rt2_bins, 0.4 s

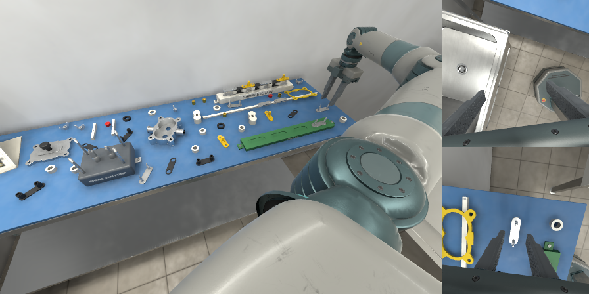R 266 -917 62, 0 0 -100, -89 45 0, 45. L 451 473 307, 0 0 -100, 0 -100 0, 128. Base. Head -44 49. Camera 108 -56 553, 46 -45 -76, -70 -72 0

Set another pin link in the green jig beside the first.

0 129 129 109 128 128 128 181 128 128 128 128 128 128 0 128 128 128 128 128
